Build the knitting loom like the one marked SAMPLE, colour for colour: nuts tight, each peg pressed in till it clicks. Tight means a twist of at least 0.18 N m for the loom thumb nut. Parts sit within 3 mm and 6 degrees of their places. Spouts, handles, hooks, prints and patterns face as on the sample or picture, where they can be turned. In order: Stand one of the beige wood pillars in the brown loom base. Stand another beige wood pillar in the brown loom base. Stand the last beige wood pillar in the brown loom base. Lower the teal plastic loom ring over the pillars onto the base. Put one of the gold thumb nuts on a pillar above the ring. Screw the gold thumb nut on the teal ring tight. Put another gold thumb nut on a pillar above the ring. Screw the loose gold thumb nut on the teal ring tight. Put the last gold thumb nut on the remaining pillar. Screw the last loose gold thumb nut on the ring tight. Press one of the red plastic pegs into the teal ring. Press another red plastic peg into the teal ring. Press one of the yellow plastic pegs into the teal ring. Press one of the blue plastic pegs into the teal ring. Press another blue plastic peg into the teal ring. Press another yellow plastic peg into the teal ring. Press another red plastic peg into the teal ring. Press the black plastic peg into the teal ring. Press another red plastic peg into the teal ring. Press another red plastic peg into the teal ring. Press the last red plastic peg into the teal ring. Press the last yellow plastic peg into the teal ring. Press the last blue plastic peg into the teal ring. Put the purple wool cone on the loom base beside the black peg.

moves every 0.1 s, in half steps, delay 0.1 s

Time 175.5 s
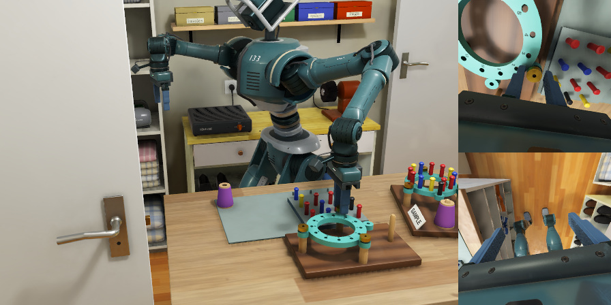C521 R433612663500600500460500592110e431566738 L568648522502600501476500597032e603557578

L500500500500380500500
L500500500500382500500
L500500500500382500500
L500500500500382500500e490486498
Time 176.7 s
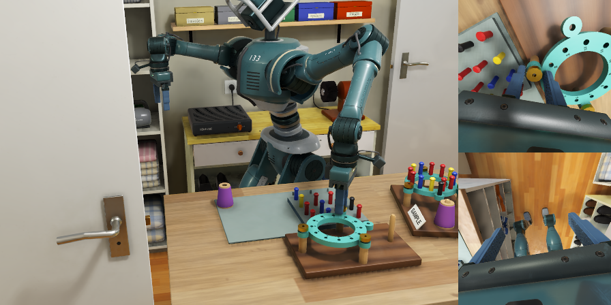C521 R433612663500600500460500592110e431566738 L569648522502600500465501406032e593547576

L500500500500384500500e474482494
L500500500500412500500
L500500500500456500467
hold
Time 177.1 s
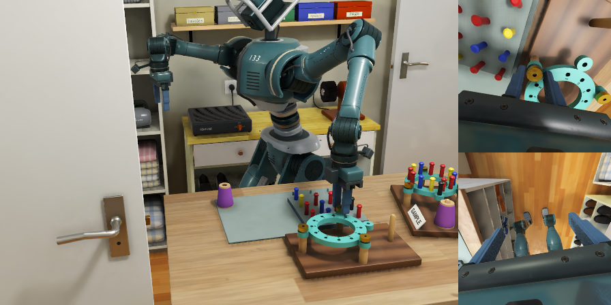C521 R433612663500600500460500592110e431566738 L569648522502600500530500405032e588543575

hold
hold
hold
L500500500500528500500
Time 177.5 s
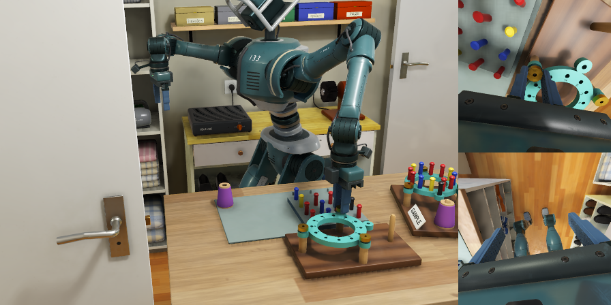C521 R433612663500600500460500592110e431566738 L569648522502600500535500406024e587542575

L500500500500572500500
L500500500500602500500
L500502500500612500500
L500502500500612500500e530526506
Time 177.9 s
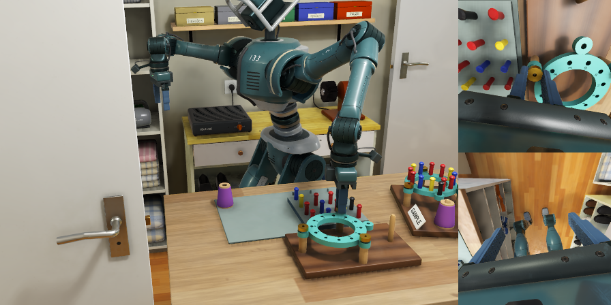C521 R433612663500600500460500592110e431566738 L569648522502600500483501401023e590544575

L500502500500612500500
L500502500500612500500
L500502500500612500500
L500502498500612500500
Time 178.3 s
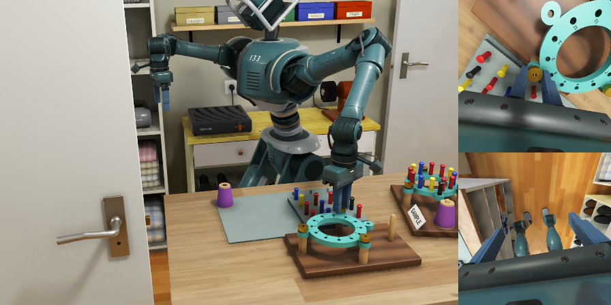C521 R433612663500600500460500592110e431566738 L569648522502600500417501444023e596549577

L500502498500614500500
L498502498500612500500
L498502498500612500500
L498502498500612500500e516524502
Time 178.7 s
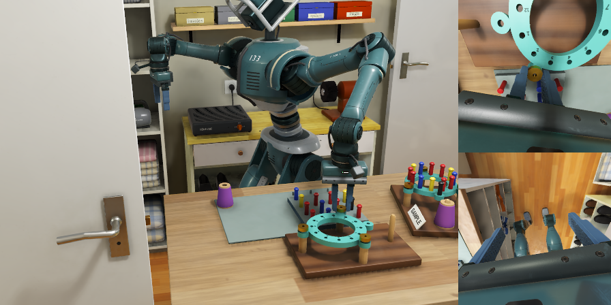C521 R433612663500600500460500592110e431566738 L569648522502600500402501521023e599552577

L498502498500612500500
L498502498500614500500
L498502498500612500500
L496502498500612500500
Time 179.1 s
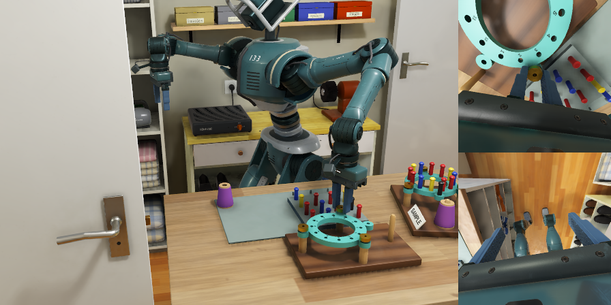C521 R433612663500600500460500592110e431566738 L569648522502600501448500585023e602556578

L496502500500612500500
L496502500500614500500
L496502500500614502500e510518502
L496502500500614502500
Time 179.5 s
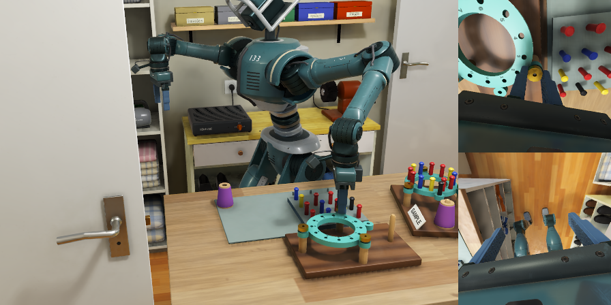C521 R433612663500600500460500592110e431566738 L569648522502600501526499597023e603558578

L496502500500612502500
L496502500500612502500
L496502500500614502500
L496502502500614502500
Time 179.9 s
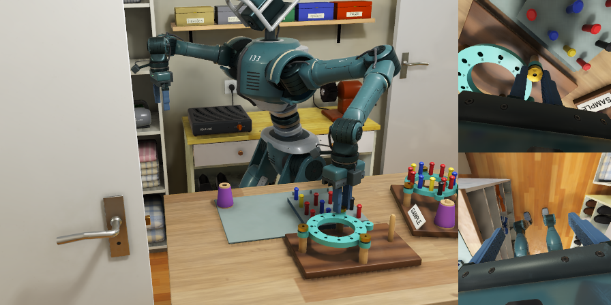C521 R433612663500600500460500592110e431566738 L569648522502600500587498548023e605561579

L496502502500612500500e508516502
L498502502500584500500
L498502502500540502500
hold
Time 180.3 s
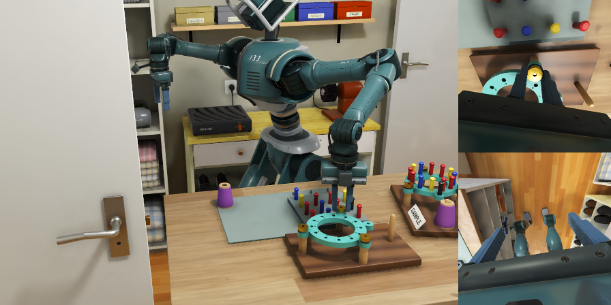C521 R433612663500600500460500592110e431566738 L568648521502600500598498483023e606563579

hold
L498502502502500500510
L498502502502500500509
hold
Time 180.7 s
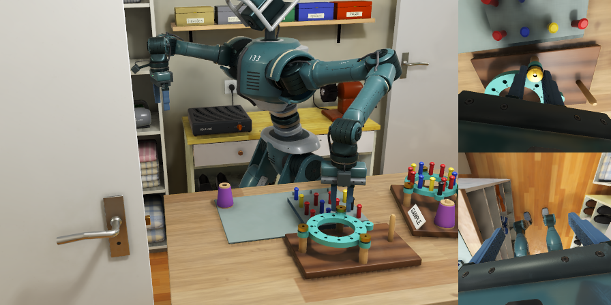C521 R433612663500600500460500592110e431566738 L568648522503600500598497481031e606564579

hold
hold
L500500500500472502500
L500500500500430500500
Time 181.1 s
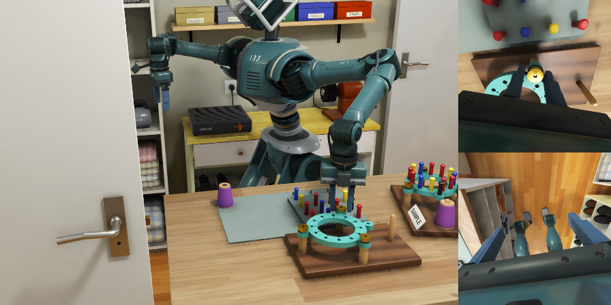C521 R433612663500600500460500592110e431566738 L568648522502600501598498483032e606564579

L500498500500400500500
L500498500498392500500e496490500
L500500500500392500500
L500500500500390500500
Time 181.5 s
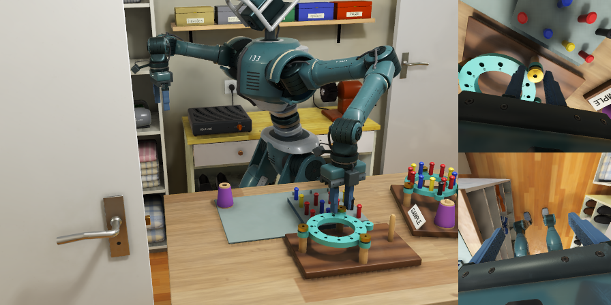C521 R433612663500600500460500592110e431566738 L568648522502600500587498550032e605561579

L500500500500392500500e494490498
L500498500500390500500
L500498500500416500500
L500500500500460500467
